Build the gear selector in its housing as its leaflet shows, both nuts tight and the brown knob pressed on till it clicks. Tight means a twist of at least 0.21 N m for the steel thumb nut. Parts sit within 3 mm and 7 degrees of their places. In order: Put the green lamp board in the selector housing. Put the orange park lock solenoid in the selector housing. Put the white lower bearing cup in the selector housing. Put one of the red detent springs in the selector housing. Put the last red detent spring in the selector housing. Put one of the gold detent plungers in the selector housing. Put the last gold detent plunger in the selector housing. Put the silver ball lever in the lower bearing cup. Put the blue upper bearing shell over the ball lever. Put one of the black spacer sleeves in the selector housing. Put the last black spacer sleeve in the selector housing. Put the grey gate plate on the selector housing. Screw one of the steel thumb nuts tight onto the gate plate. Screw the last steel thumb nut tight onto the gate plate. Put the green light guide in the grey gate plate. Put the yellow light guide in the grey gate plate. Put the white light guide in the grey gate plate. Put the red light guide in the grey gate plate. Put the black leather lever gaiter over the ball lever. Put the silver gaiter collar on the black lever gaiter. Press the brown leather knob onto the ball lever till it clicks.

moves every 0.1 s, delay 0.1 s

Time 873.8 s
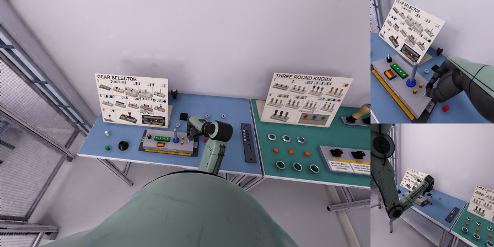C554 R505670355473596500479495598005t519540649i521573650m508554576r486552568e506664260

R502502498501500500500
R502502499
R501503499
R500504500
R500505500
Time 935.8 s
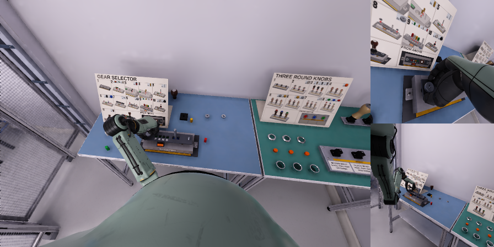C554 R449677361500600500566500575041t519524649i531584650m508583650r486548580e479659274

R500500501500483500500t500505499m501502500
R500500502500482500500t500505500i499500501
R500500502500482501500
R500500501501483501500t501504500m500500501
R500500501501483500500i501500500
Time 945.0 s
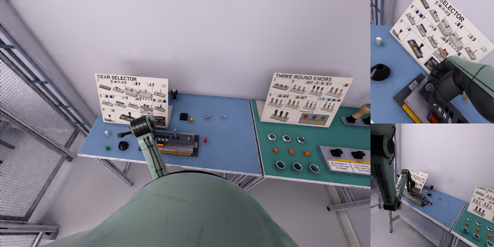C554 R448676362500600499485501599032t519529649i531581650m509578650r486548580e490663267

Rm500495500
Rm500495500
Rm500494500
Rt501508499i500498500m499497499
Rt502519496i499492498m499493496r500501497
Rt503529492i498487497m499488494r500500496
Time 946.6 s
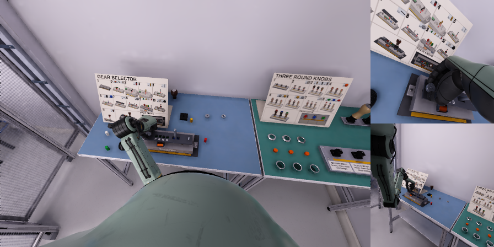C554 R448676362500600499540501591020t511533648i530571648m508573650r486550569e483661270

Rt515528492m499482492r500501498
hold
hold
R499500500500514500500t516529491r500501500
R499500501500526500500
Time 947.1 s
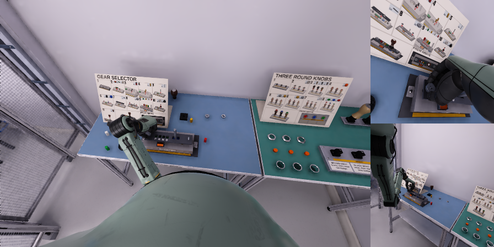C554 R448677362500600499547501588019t512534648i530572648m508571650r486551567e482660272

R496500502500519500500t515528491i499492497m499485493
hold
Rt517527491
hold
R496500503500501500500
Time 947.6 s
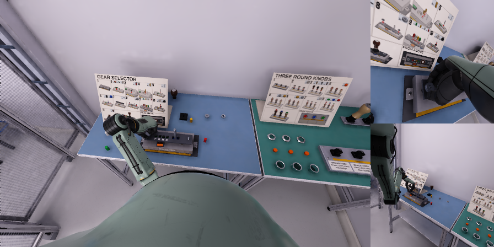C554 R448677361500600499565501576018t513535648i530573648m509570650r486552567e478659275

Rt518527491i498491497
R499501501500500500500
hold
hold
Rt517527491i498489496
R499501501500500500500
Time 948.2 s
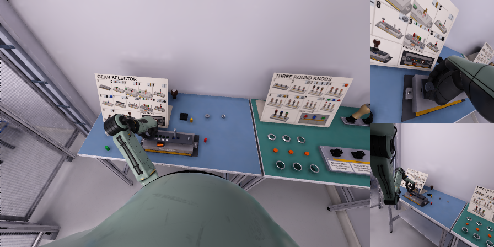C554 R449677361500600499564501576018t515535648i530574649m509570650r486552567e478659275

hold
hold
Rt516527491i498487496m499489495
Ri497486495m499492496
hold
Rt512523493i498488496m499495498
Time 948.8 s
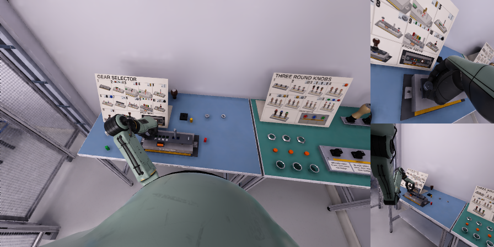C554 R449677360500600499564501577016t518535648i530576649m508565648r486552567e479659274

R495500504t505510498i500495499m500498499
R493500506501502501500t500499500i501500500m501501500
R493500507m501501500
Rt502499500i500501500m501501500
Ri500502500m500501500
Rt503499500i500503500m500502500
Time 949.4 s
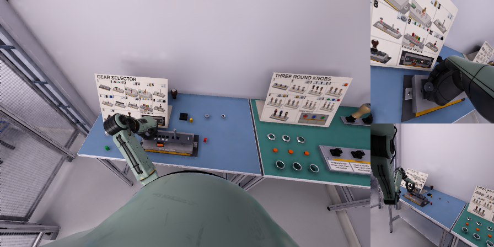C554 R449677361500600499566501575020t516532648i531576649m508566648r486552567e477659275

Rt504496500i500507500m501509500r500499502
Rt505493500i500509501m501516501r500497507
R496500503500500500500t504494500m501519500r500497508
Rt501498501m500515501r500498508
Rt499501500i501500500m500504501r500499506
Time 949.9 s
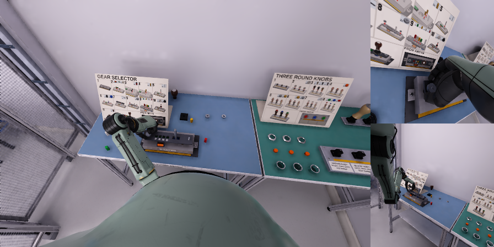C554 R448677362500600499566501576039t520526648i531586650m509582649r486549573e478658275

Ri500499500m500497501
Rt499502500i500498500
R500499500
R500491500
R500482500
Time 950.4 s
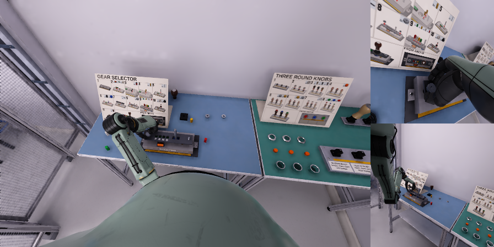C554 R448676362500600499566501575039t520527649i531585650m509585650r486548579e478658275

R500485500
R500494500
hold
hold
Rt500499500i500501500
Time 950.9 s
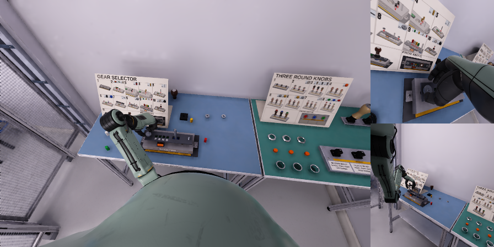C554 R448671362500600499566501575038t519528649i531585650m509585650r486548579e476657277

Rt500493501i499510502m499491495
Rt500479502i496520502m498478479
Rt500469501i493533500m499469457
Rt500468498i491529497m500478449
Rt500479496i493519496m501492468
Rm501498486
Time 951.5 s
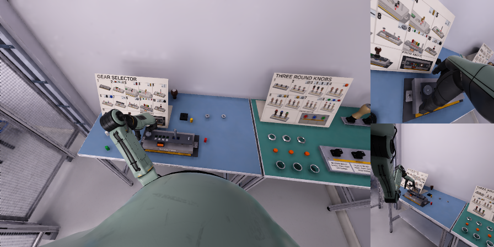C554 R448671362500600499566501575069t519497650i524618651m507553607r486548579e476657277

Rt500496499m500500494
hold
hold
hold
R506493506t500507501i499497501
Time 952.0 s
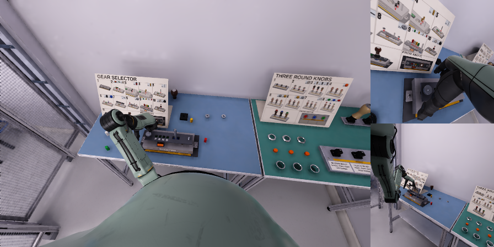C554 R448671362500600499566501575083t519487647i520625649m507553590r486548579e476657277

R513486514500499500500t500510501i499494501
R524486524500497500500t500512501i500491501
R534490531501495499500t500510500i500490500
R540494533501494499500t500510500i500490500
R543496532501495500500t500511500i500490500
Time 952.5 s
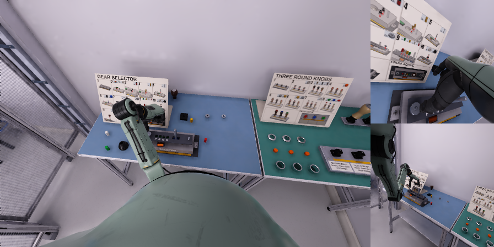C554 R458666371500600499562500578065t520500649i520614650m507553590r486548579e478656283

R545497531501495500500t500511500i500490500
R546498529502494499500t500511500i500490500
R548500528502494499500t500510500i500489500
R548501526502494499500t500510500i500489500
R549501525502494499500t500509500i500489500
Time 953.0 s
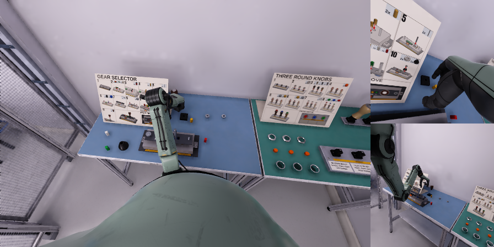C554 R485664390501600500552499585038t519518649i520596650m507553590r486548579e488654290

R550502524502494500500t500501500i500496500m500500499
R550503522502494500500m501500500
R551505520502494499500t500500499i500498500
R551509517502493499500t500501500i500499500
R551512514502493500500t500507499i500493499m500500498r500500499
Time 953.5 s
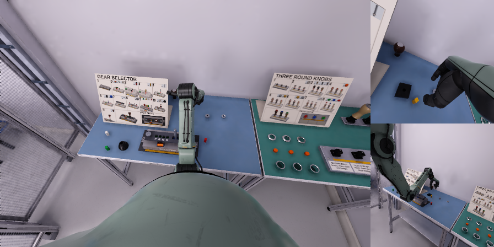C554 R513666402501600502541497591030t519522648i520589650m508553590r486548579e500652296

R549519510502494500500t500501500i500499500m499500500r500500501
R543526506502495499500
R530533501501496499500t500505500i500495500m500500499r500500499
R517535499t500500501i499500500m500500501r500501500
R507530499t500502500i500497500m500500501
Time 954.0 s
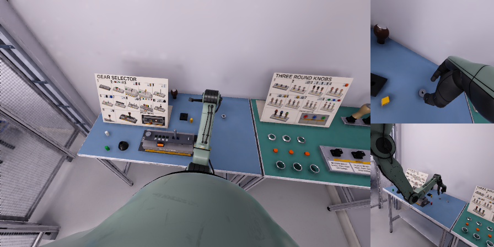C554 R535680406501600504532496595023t520526648i520585650m508552588r486548579e511652295

R501523499501500500500t500498500i500503500r500500501
R499514499
hold
R500501500
hold
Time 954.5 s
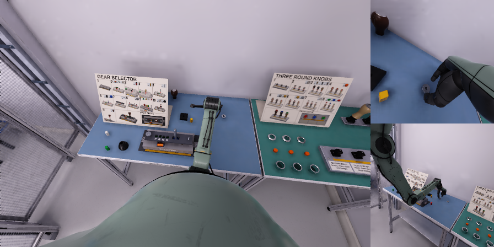C554 R536688406501600504532495595026t519525648i520587650m508552590r486548580e511653292

hold
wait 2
R499501501
R498502501501500500500
R499503501
R500504501
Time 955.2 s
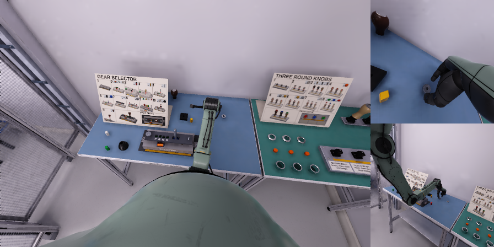C554 R536689406501600505532495595026t519525648i520587650m508553590r486548580e511654292

R500505500
R500505500
R500505500
R500504500
R500505500
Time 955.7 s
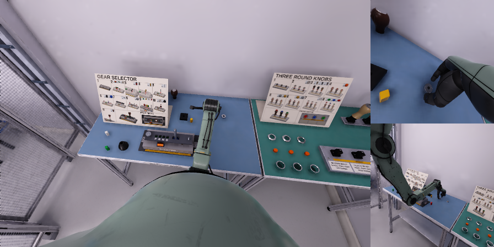C554 R536691406501600505532495595026t519525648i520587650m508553590r486548580e511654291

R500505500
R500505500
R500505499
R500505499
R500505500
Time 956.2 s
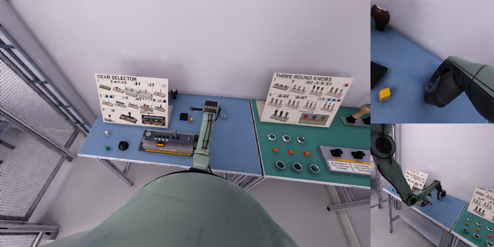C554 R536694406501600506532494595026t519525648i520587650m508553590r486548580e511654291

R500500500
hold
hold
hold
hold
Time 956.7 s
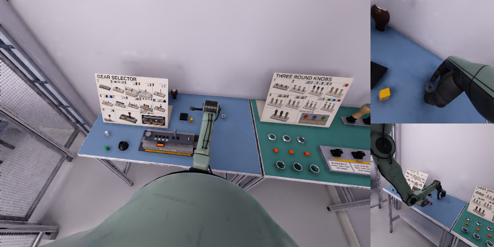C554 R536693406501600505532495595026t519525648i520587650m508553590r486548580e511654291

hold
Rt500501500i500499500
Rt500505500i500496500
hold
Ri500496500
Rt500503500i500496500
Rt500503500i500496500
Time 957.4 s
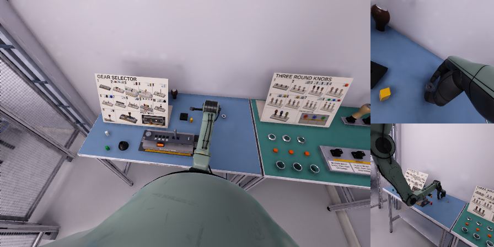C554 R536694406501600505532495595020t520529648i520584650m508552590r486548580e511654291

Rt500503500i500496500
Rt500504500i500496500
Rt500504500i500496500
Rt500499500i501495500
Rt500503499i500497499m500500499
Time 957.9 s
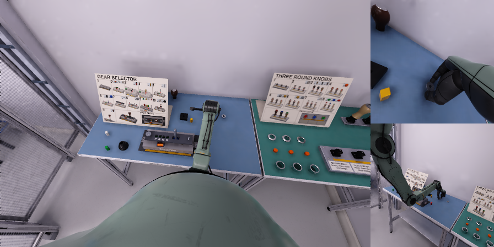C554 R536693406501600505532494595014t520532649i520579650m508552590r486548580e511654291

Rt500509498i501492498m500500497r500500497
Rt501516496i501488496m500499496r500500496
Ri502487496m500500496
Rt501515496i502486496m500500496r500500497
Rm500500496r500500497
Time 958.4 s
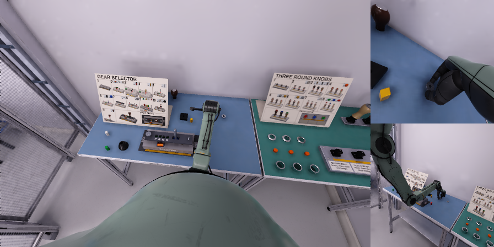C554 R536694406501600505532494595012t519534648i521577650m508552585r487549576e511654291

R500499500m500500496r500500497
R499493500t502515496m500500496r500501497
R499484499m500500496r500501497
R496474494500498500500
R492467486500495500500m500500497r500501497
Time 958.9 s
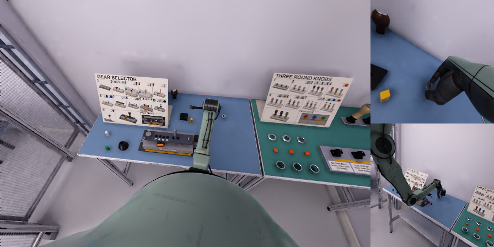C554 R535689406501600506531494595012t520534648i521577650m508553579r486550571e511654291

R484469474500492500500
R478474463499489500500m500501498r500501497
R474480457499486500500
R473484455499486500500
R473487454499486501500
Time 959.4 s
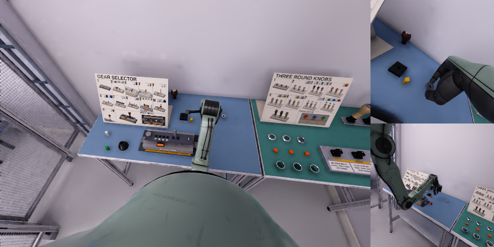C554 R525674388501600507513493599012t520534648i521577650m508553576r486551568e508658282

R472489455499486501500
R473490455498486501500
R473490456498486500500
R476492460499487500500
R479496466499489501500
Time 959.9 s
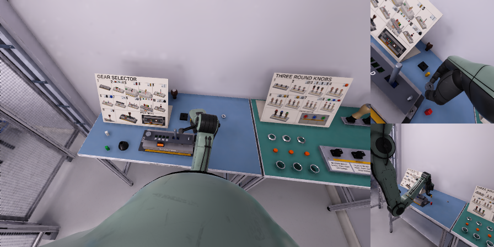C554 R511669366500600506489494599012t520534648i521577650m508553576r486551567e504663265

R485502477499492501500
R492507487498495501500
R497506494
R499503499
hold
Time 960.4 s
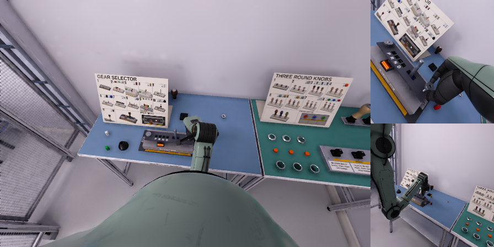C554 R504670354499600505477495597012t520534648i521577650m508553576r486551567e502665256

R500501500
hold
hold
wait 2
R500502499500500501500
R501504499
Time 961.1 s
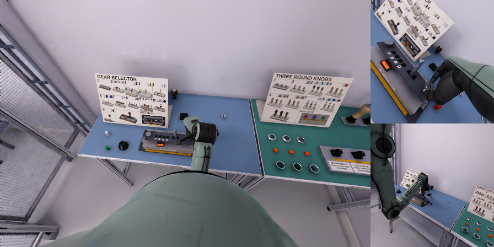C554 R504670355499600505477495597012t520534648i521577650m508553576r486551567e502665256

R501505499
R500505500
R500505500
R500505500
R500504500
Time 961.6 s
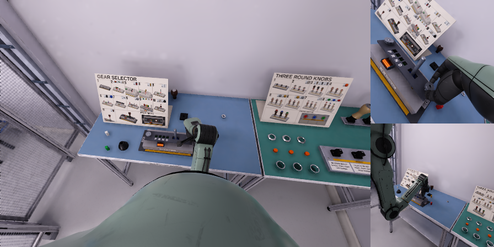C554 R504673354498600505477495597012t520534648i521577650m508553576r486551567e502665254

R500504500
R500505500
R500505500
R500505500
R500504499
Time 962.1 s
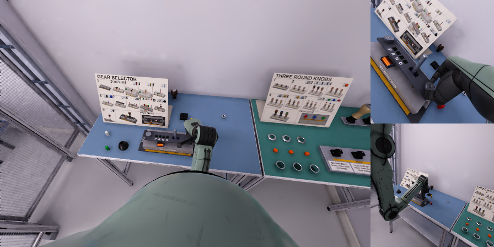C554 R504675355498600505477495597012t520534648i521577650m508553576r486551567e502665252

R500500500
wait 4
R500500500
Rt501510498i502489497r500501500
Rt500503499i500496499
R498501499t500499500i500501500r500499500
